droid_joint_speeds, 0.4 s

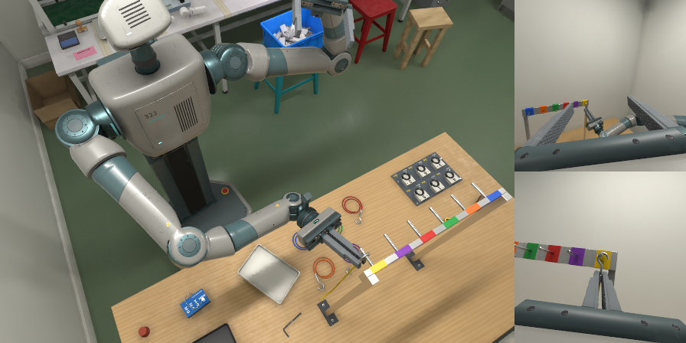R joints 72 -6 -98 78 -38 -87 -79, 768 179 532, 94 5 34, 5 -100 0, 7. L joints 31 65 63 134 -62 89 36, 319 396 823, 79 -61 -7, -58 -78 22, 128. Torso joints 874. Camera 803 -152 1374, -41 28 -87, 58 81 -1

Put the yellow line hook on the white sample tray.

[0.00, 0.07, 0.00, 0.47, 0.13, -0.25, -0.21, 1.00, 0.00, 0.01, -0.01, 0.00, 0.00, -0.01, 0.00, 0.00, -0.003]
